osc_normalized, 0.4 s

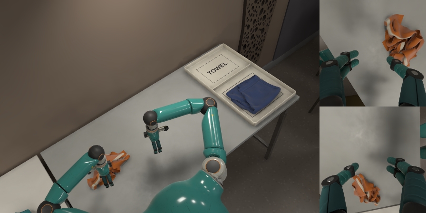R 435 -133 962, 0 0 -100, -97 26 0, 65, tips 0 -42 146, 12 40 147, -12 40 147. L 426 161 958, 0 -1 -100, 96 -27 0, 65, tips 0 41 146, 12 -40 146, -12 -40 147. Base. Camera -369 279 2367, 55 -32 -77, -58 -81 -7

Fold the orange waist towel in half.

[0.000, 0.000, 0.000, 0.000, 0.000, 0.000, -0.04, 0.000, 0.000, 0.000, 0.000, 0.000, 0.000, 0.000, 0.000, 0.000, 0.000, 0.000, 0.000, 0.000, 0.000, 0.000, -0.03, 0.000, 0.000, 0.000, 0.000, 0.000, 0.000, 0.000, 0.000, 0.000, 0.011, 0.205, -0.001]
